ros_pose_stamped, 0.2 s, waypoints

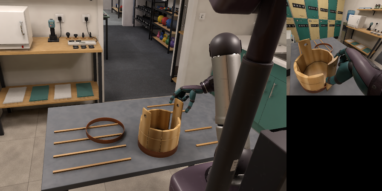R 470 -13 186, -21 53 -82, 75 62 21, 49, tips 15 3 125, 15 90 126, 6 44 74, -10 40 66, -21 39 60. Base. Camera -364 478 729, 83 -30 -47, -31 -95 7
pose: {position: {x: 0.4698, y: -0.0128, z: 0.1860}, orientation: {x: -0.379, y: -0.876, z: -0.211, w: 0.212}}
gripper: {position: 0.0491}
thumb: {thumb_x: 0.0149, thumb_y: 0.0029, thumb_z: 0.1247}
index: {index_x: 0.0154, index_y: 0.0904, index_z: 0.1257}
middle: {middle_x: 0.0063, middle_y: 0.0437, middle_z: 0.0739}
ring: {ring_x: -0.0096, ring_y: 0.0398, ring_z: 0.0660}
little: {little_x: -0.0211, little_y: 0.0391, little_z: 0.0596}
base: {forward: 0.0000, left: 0.0000, turn_left: 0.000}

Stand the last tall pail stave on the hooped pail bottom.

pose: {position: {x: 0.4694, y: -0.0123, z: 0.1894}, orientation: {x: -0.307, y: -0.919, z: -0.188, w: 0.159}}
gripper: {position: 0.0493}
thumb: {thumb_x: 0.0149, thumb_y: 0.0030, thumb_z: 0.1248}
middle: {middle_x: 0.0063, middle_y: 0.0437, middle_z: 0.0737}
ring: {ring_x: -0.0097, ring_y: 0.0403, ring_z: 0.0656}
little: {little_x: -0.0211, little_y: 0.0393, little_z: 0.0592}
base: {forward: -0.0001, left: 0.0000, turn_left: 0.000}
